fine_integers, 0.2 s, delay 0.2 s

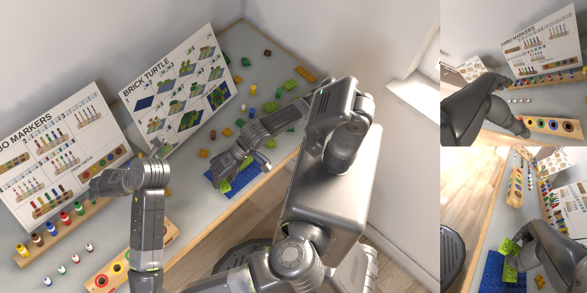R 265 -120 67, 0 0 -100, 69 73 0, 14, tips 15 28 124, 15 68 125, 7 45 63, -10 43 56, -22 42 51. L 470 135 335, 0 0 -100, -100 0 0, 96, tips 15 12 123, 21 -106 124, 4 -106 125, -13 -107 122, -28 -104 102. Base. Camera 92 596 1455, 14 -51 -85, -95 -32 4
26506,-12030,6698,-11628,-29181,58,1352,1492,2793,12415,1497,6803,12498,650,4487,6269,-984,4275,5584,-2202,4185,5053,46953,13515,33547,22204,-22204,-17,9600,1506,1198,12309,2108,-10566,12423,400,-10620,12530,-1253,-10689,12155,-2813,-10438,10221,0,0,0

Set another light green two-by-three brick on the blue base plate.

23258,-15782,5872,-7538,-30370,36,18,1793,5775,11307,1916,3965,11430,652,4489,6260,-994,4295,5576,-2168,4188,5042,46960,13547,33538,22206,-22199,-9,9600,1506,1198,12309,2108,-10566,12423,400,-10620,12530,-1252,-10689,12155,-2813,-10438,10221,-5,7,1
